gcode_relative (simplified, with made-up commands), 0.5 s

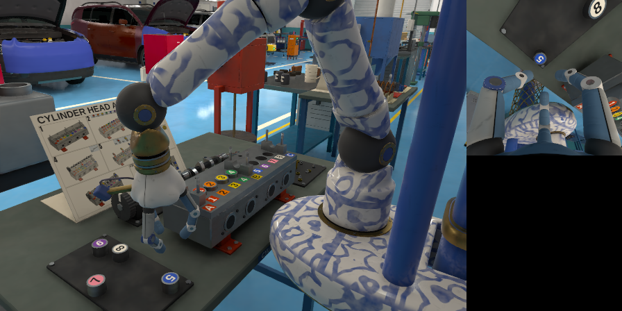R 311 332 134, 0 -16 -99, 29 -94 15, 42, tips 0 -29 146, 25 14 146, -25 15 147. Base. Camera -86 712 507, 52 -77 -37, -82 -57 2

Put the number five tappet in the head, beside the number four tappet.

G91 G1 X-1.3 Y2.0 Z-60.5 A-0.8 B-2.0 C-12.5 S41.8
